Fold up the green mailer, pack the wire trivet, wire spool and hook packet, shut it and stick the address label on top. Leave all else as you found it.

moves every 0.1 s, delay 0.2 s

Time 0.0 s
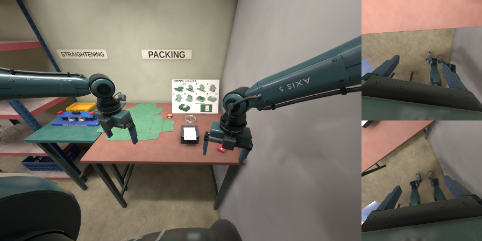C536 R536588319499600500595501470110e574489272 L443586338501600500595499470110e386516292

hold
B501501501
B504504503
B509508506
B514512508
B518516511
B522520514
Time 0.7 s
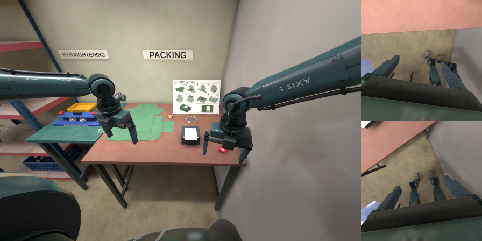C536 R536588319499600500595501470110e573489273 L443585338501600500595499470110e385516292

B526524517
B529527519
B532530520
B535532522
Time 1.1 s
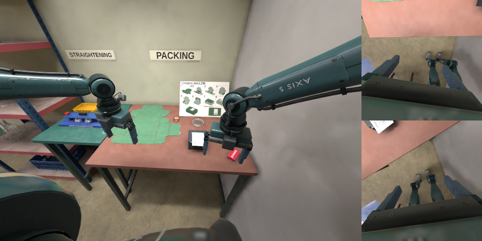C536 R536588319499600500595501470110e574489272 L443585338501600500595499470110e385516292

B537534524
B539536526
B541538526
B542539527
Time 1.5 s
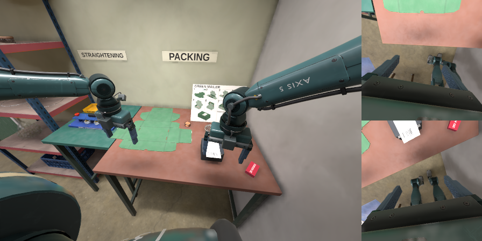C536 R536588319499600500595501470110e572489275 L443585338501600500595499470110e384516293

B542539527
B542539527
B541539527
B540539527
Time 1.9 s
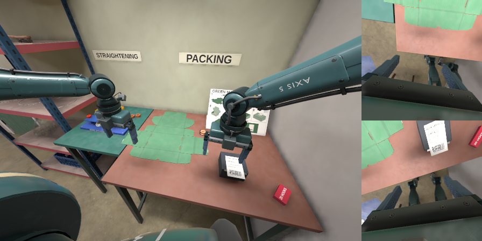C536 R536588319499600500595501470110e574489272 L443586338501600500595499470110e385516291

B540537526
B538535524
B536533523
B533531521
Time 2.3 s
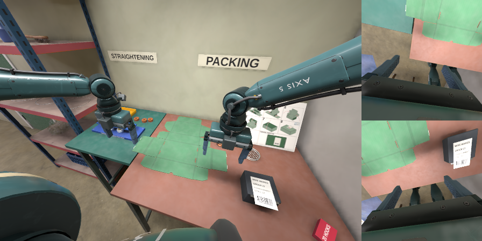C536 R536588319499600500595501470110e572489275 L443586338501600500595499470110e384516293

B530528520
B527524517
B523521515
B519517512
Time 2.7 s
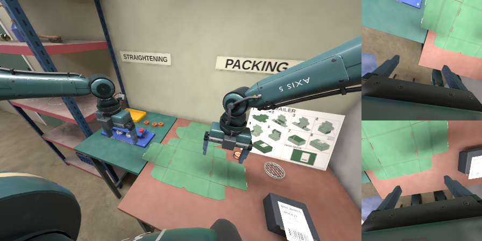C536 R536588319499600500595501470110e574489271 L443586338501600500595499470110e386516291

B515514510
B511510507
B506506504
hold
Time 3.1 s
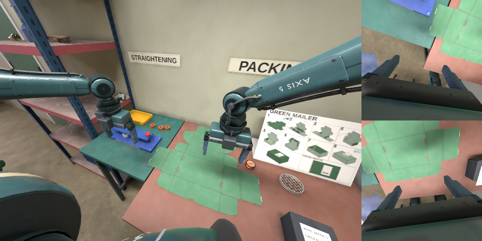C536 R536588319499600500595501470110e574489272 L443586338501600500595499470110e386516291

hold
hold
hold
hold
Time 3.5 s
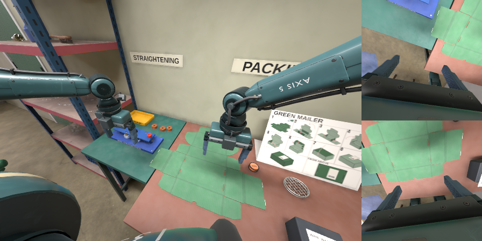C536 R536588319499600500595501470110e574489272 L443585338501600500595499470110e386516292

R500501500 L500501500
R500504500e500504500 L500504500e500504500
R500511500e500511500 L500511500e500511500
R500517500e500518500 L500517500e500518500
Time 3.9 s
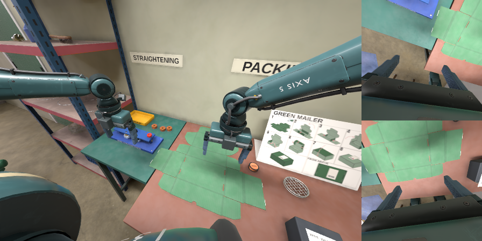C536 R536588319499600500595501470110e574489272 L443586338501600500595499470110e386516292

R500522500e500521501 L500522500e500521500
R500525500e500522502 L500525500e500521501
R500523500e499521502 L500523500e500520501
R500520500e500520500 L500520500e500519500
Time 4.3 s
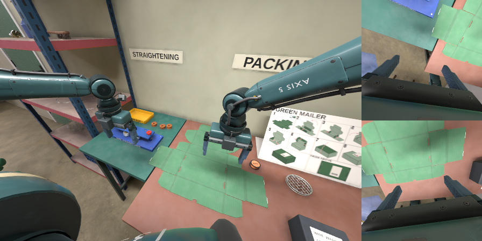C536 R536589319499600500595501470110e574490272 L443586338501600500595499470110e386516292

R500519500e500520499 L500520500e500520500
R500520500e500520499 L500520500e500521500
R500520500e500520500 L500520500e500521500
R500520500e500520500 L500520500e500520500
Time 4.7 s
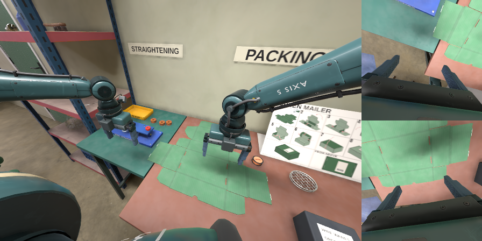C536 R536590319499600500595501470110e574490273 L443587338501600500595499470110e386516292

R500521500e500521500 L500521500e500520500
R500521500e500521500 L500521500e500521500
R500520500e500520500 L500519500e500521500
R500519500e500520500 L500519500e500520500
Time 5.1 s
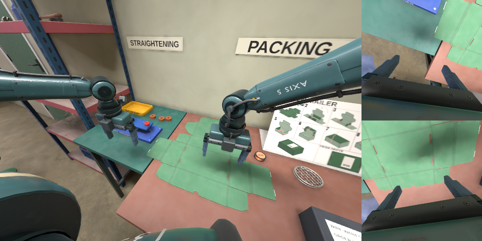C536 R536590319499600500595501470110e574490273 L443587338501600500595499470110e386516292

R500519500e500520499 L500519500e500520500
R500515500e501518497 L500515500e500520499
R500508500e501512497 L500508500e500513499
hold
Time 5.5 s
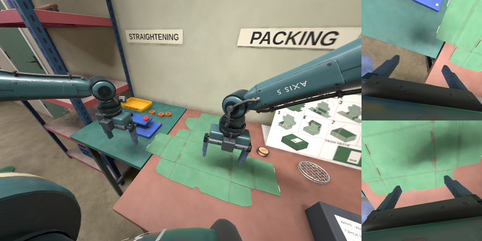C536 R536590319499600500595501470110e574490272 L443587338501600500595499470110e386516292

hold
hold
hold
hold
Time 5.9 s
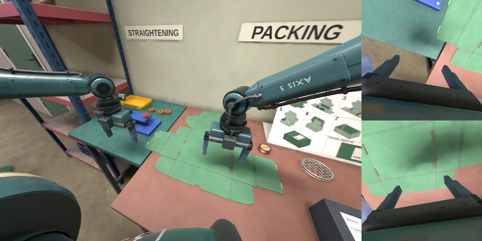C536 R536588319499600500595501470110e574489272 L443585338501600500595499470110e386516292

hold
L500500501501500500500
L499500504502500500500
L498499506504500499500
L498497509506499499500e496501495
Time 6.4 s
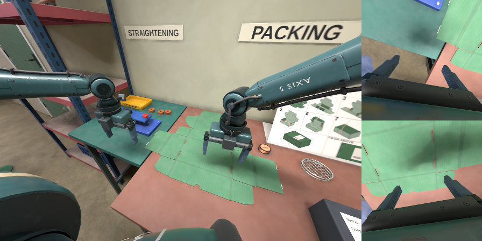C536 R536588319499600500595501470110e574489272 L443585339501600500595500470110e386516292

L498496511508499498500e497499494
L498495514509500498500e496499493
L497493516511500498500e495502492
L497491518513499497500e494503491
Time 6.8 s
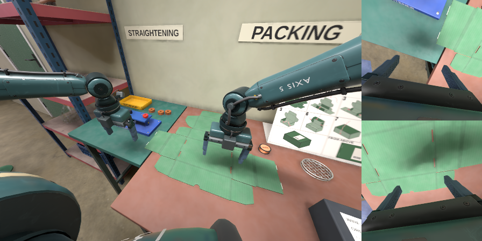C536 R536588319499600500595501470110e574489272 L442584342502600509596500471110e384516290

L498489520514500497500e493503490
L499487522515500496500e494504491
L499485523517501496500e493505489
L500482523518502496500e492506488
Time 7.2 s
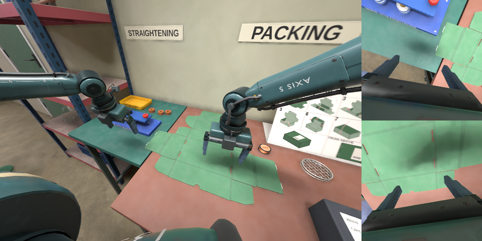C536 R536588319499600500595501470110e574489272 L441581350506596527596502471110e382517286

L502479523519502495500e492508489
L505475522520503494500e492510489
L507472521521505494500e492512489
L509469521523507495500e493512490
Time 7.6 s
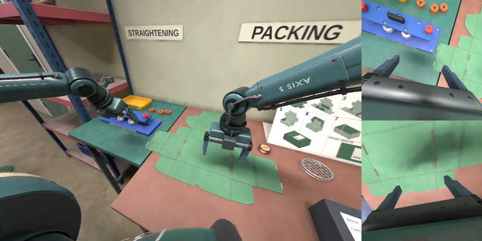C536 R536588319499600500595501470110e574489272 L441574359512587548595503470110e379520281

L512465520524509495500e493516492
L514461519526511497500e494519495
L515457520530514500500e495520497
L517454519535518505500e496524500
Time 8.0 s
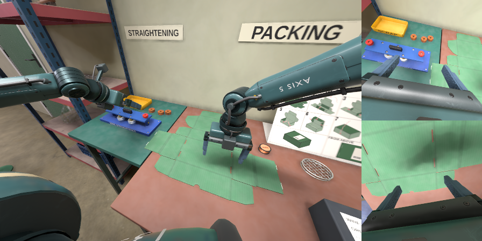C536 R536588319499600500595501470110e574489272 L445559369526562574592506462110e375525277

L519452518540521512500e498530506
L523453515546522520500e502531511
L526458509549520526500e504531516
L530467503550518529500e508529520
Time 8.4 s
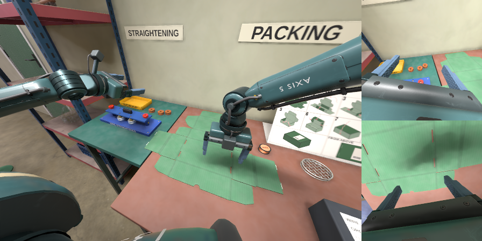C536 R536588319499600500595501470110e574489272 L451542376542528586582529450110e374536277

L534475498551515531500e511524523
L539484492552514532500
L544493486553513532500
L547501481553513531500e518518526
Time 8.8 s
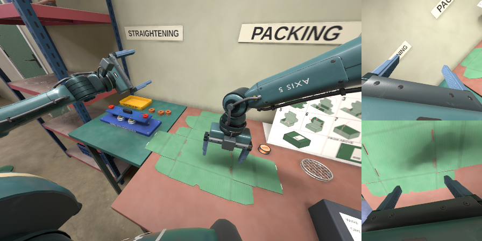C536 R536589319499600500595501470110e574489272 L464524379567484572540590483110e377548285

L549511477554513531500e520511527
L549518474555515530500e521506527
L548526472555517529500e523502528
L545534471554518528500e524498527
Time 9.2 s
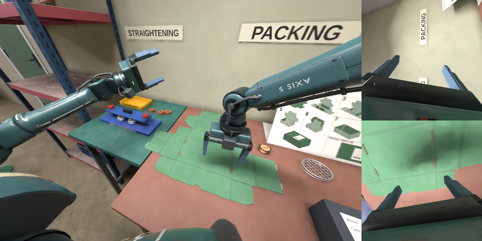C536 R536588319499600500595501470110e574489272 L484524371589475539499584555110e385554297

L539540472553520526500e524495525
L532544475552523525500e525492524
L524547480550525525500e525487523
L515548485546526525500e525486521
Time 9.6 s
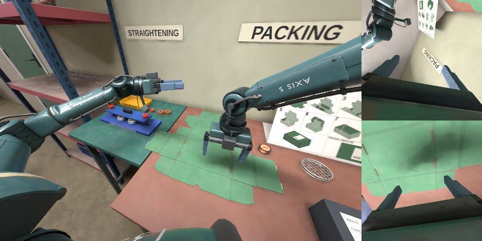C536 R536588319499600500595501470110e574489272 L504538359600499501499514599110e395554308

L507547490543527524500e525484519
L499544496540529524500e525482517
L491539502536529524500e524481515
L485533507532528524500e521481512
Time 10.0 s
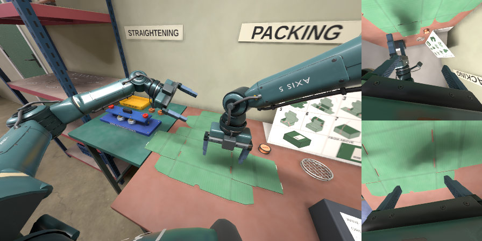C536 R536588319499600500595501470110e574489272 L511556353591537480536459584110e406548317

L481526511528527523500e521480510
L478519514523526523500e520479508
L475512516520523523500
L475506517517521522500
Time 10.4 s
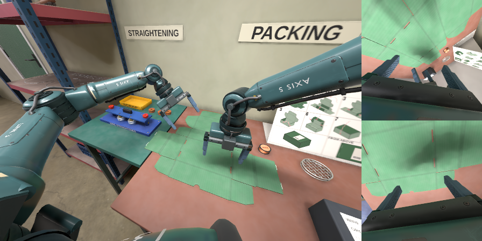C536 R536588319499600500595501470110e574489272 L506573355556580478583449525110e416540323

R500501500 L476502517514519520500
L478498516511516518500
L480495514509513517500
L482493512507511515500
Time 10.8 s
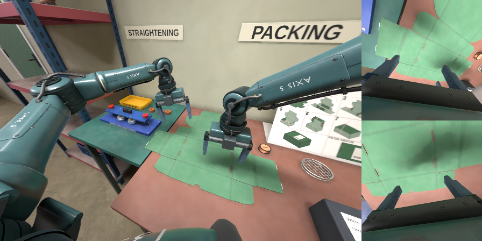C536 R536588319499600500595501470110e574489272 L496577362521597490596477485110e423533325

L485493510506509512500
L488494507504506509500
L492495505503504507500
L496497503501502504500
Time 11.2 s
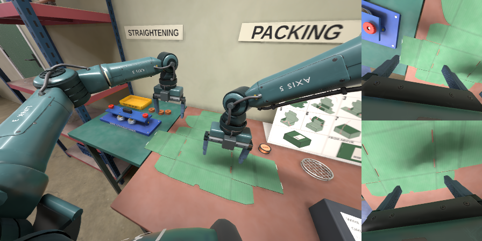C536 R536588319499600500595501470110e574489272 L488574367498600500594501467110e427528326

hold
L500500500500500500500
L500500500
hold
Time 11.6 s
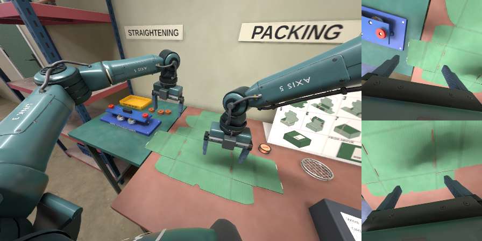C536 R536588319499600500595501470110e574489272 L486573369492600502592509463110e428527326

R501500501500500500460 L500501500500500500460
R509501504500500500460e509504502 L501504502500500500460
R519501508500501499460e519510503 L502507504500500500460
R529502513499501498460e529518504 L504511507500500500460
R537503517499501498460e536525504 L504514508500500500460
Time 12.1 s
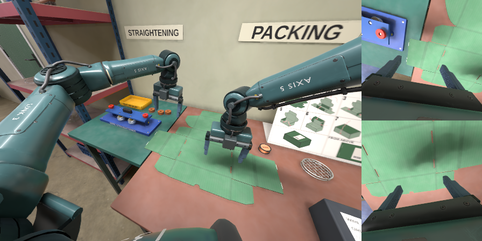C536 R537588320499600500595501470100e576490272 L486574369492600502593509463096e429527326

R541504519499501498460e538529503 L504515509500500500460
R541503519499502498460e536532502 L504515509500500500460
R541503519499502498460e531532501 L505516509500501500460
R541503519499502498460e526531500 L505516509500501500460
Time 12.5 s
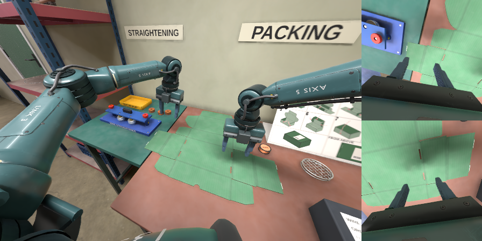C536 R552589327502600499595498468064e590500273 L487579372492600502593508463060e431529327

R541503518500501498460e518524500 L504515509500500500460
R541504519500501497463 L504515509501500500467
R539506519500501497500 L504518510
R535510518499501498500 L505522510
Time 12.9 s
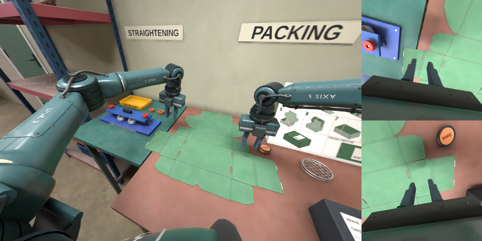C536 R570591335504600498594495465028e601513273 L489586376492600502592508462024e435533328

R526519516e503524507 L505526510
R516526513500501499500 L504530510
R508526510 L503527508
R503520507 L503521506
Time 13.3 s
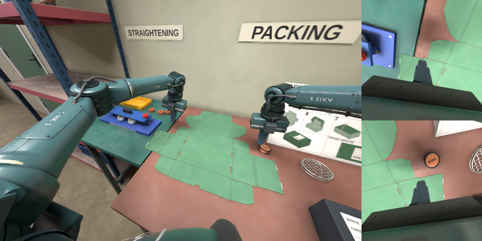C536 R584594342507600497593493464000e603521276 L491594380492600503592509463000e440537329

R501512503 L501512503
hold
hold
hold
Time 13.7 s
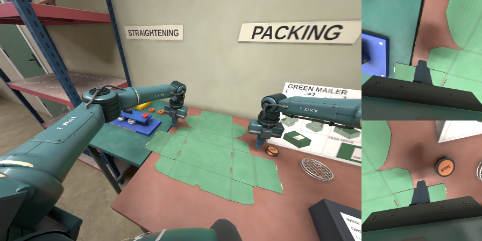C536 R587604346507600496593492463000e602527279 L492605383492600503592509463000e444542329

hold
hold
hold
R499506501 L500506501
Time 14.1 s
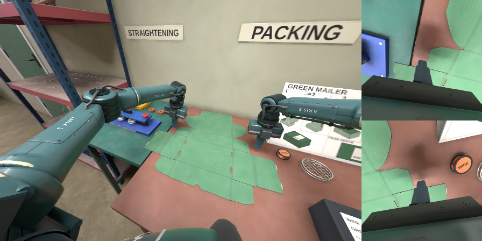C536 R587604346507600497593492463000e602527279 L492605383492600503592509463000e444542329

R497513503 L500513501500499499500
R495518504 L501518500
R493518504 L502517500
R494511503501500501500 L505511498
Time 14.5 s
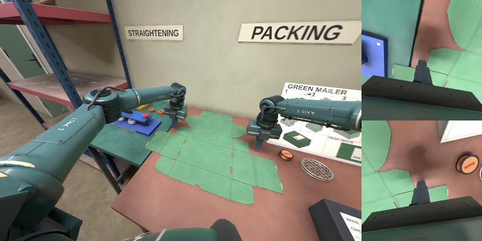C536 R586607347507600497593492463000e601529280 L492608383492600503593508463000e444544329

R494504502 L507502498
L506494498499500499500
R497501501 L503486499498499497500
L505481499496500491500
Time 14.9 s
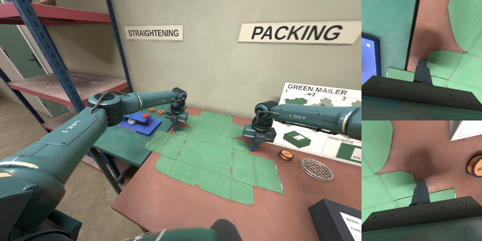C536 R584612348507600497593493463000e599532281 L494612383493600503593508464000e446546330

L509479497494500485500
L515479494493500480500
L521481491492500478500
L528489489492500481500
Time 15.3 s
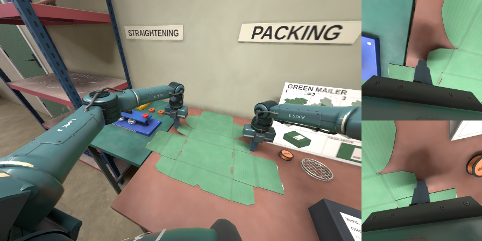C536 R584612348507600497593492463000e599532281 L496604382505600497593494464000e442544329

L532498487494501486500
L533506487497501494500
L530508488500500501500e517498501
L528513489502500505500e523498502
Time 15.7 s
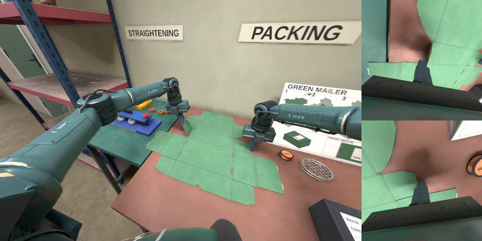C536 R584612348507600497593492463000e599532282 L506598378531594487588466466000e440546329

L525516491503500507500
L519520493505500511500
L513520495506500515500
L507516497505500513500
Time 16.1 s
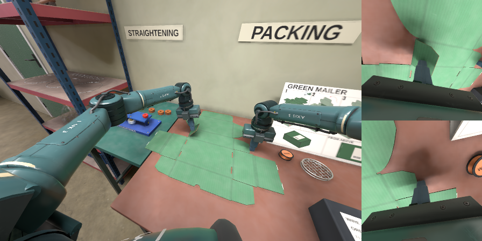C536 R584612348507600497593493463000e599532282 L519603373526596489589472465000e449546330

L503510499503500508500
L500505501502500504500
L500504501
hold
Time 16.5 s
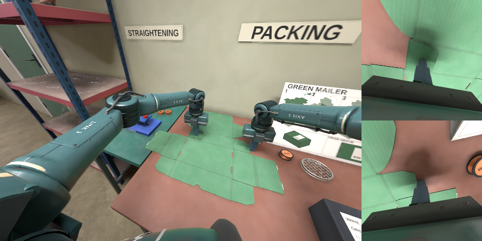C536 R584612348507600497593493463000e599532282 L522610372510599496593490464000e459546329

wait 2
R497500500
R497494500500500501500
R496487501501500503500
R493481502503500509500
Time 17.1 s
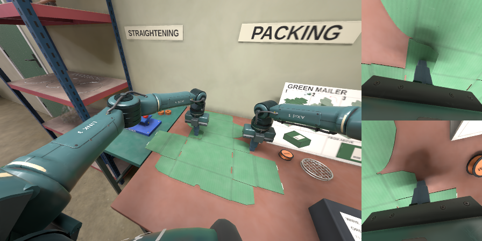C536 R584612348507600498593493463000e599532282 L522610372507600497593492464000e459546329

R490479504506500516500
R484478507508500521500
R477479509509499522500
R471487511507499519500
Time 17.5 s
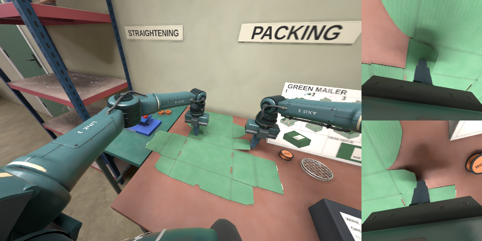C536 R583606348499600501593501463000e604530278 L522610372507600497593492464000e459546329

R467498513505500514500
R468504513e489503510
R470507512500500500500
R471512512498499496500
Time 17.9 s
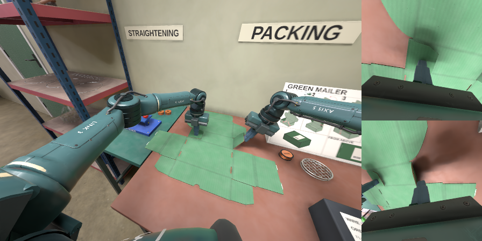C536 R572598353469594512588533465000e608533275 L522610372507600497593492464000e459546329

R475518510497500493500 L501503500
R481520508496500488500 L501496500499500500500
R487520505495500485500 L502486499
R492515503495500488500 L502473499
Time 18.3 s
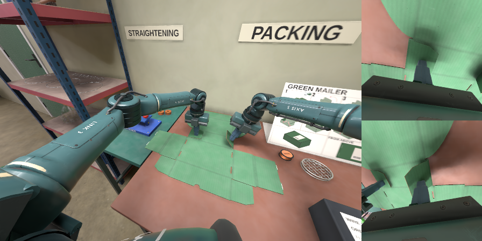C536 R559603357474596510589528464000e597534283 L522610372507600497593492464000e459546329

R497510501497500492500 L501464499
R500506500498500496500 L500462498
R500504500 L498466493
L486481480500500501500
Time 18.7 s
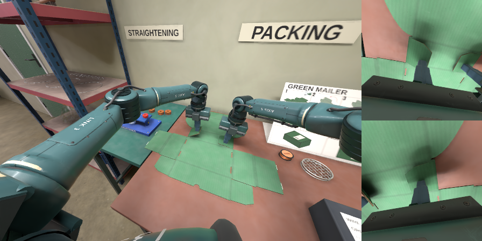C536 R555610359491600503592510463000e585535289 L523600371507600496593492464000e459541329

L473496467501500503500
L463507465500500504500
L460512469498500505500
L457516472497500505500
